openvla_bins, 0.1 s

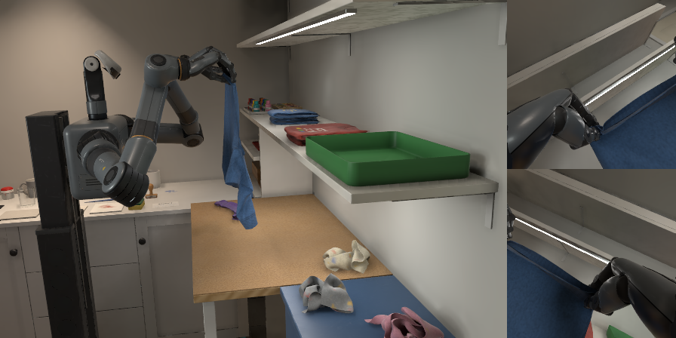R -73 -273 1394, 72 48 50, 59 -80 -8, 0, tips 16 39 124, 24 50 125, 6 50 126, -13 47 121. L -101 -356 1624, 87 50 -3, -47 84 28, 0, tips 16 -36 124, 24 -51 125, 6 -52 126, -13 -48 121. Base. Camera 1463, -4 -97 -22

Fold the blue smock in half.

128 121 126 124 130 119 0 128 128 128 128 128 128 128 128 128 128 128 128 127 126 128 128 127 126 0 128 128 128 128 128 128 128 128 128 128 128 128 128 128 128
